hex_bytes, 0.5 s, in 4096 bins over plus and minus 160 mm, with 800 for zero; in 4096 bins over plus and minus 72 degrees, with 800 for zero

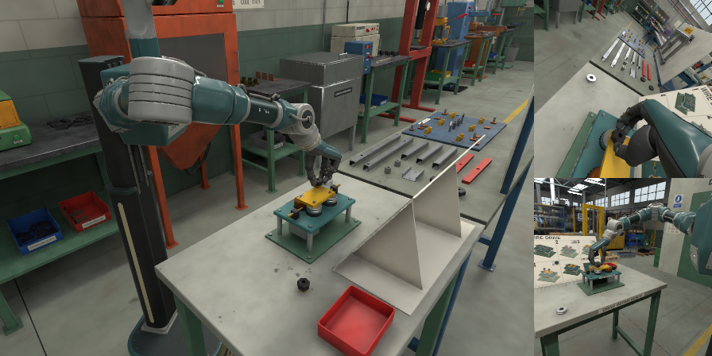R 130 421 792, -1 100 0, 81 1 59, 19, tips 13 28 124, 24 64 125, 5 62 125, -10 41 57, -22 42 51. Base. Camera 566, -1 46 89, 100 3 0

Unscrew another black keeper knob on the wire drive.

7EB7F47FE8097FB35DF3E8008008007F48067F98008008008008008008008008007FC802801
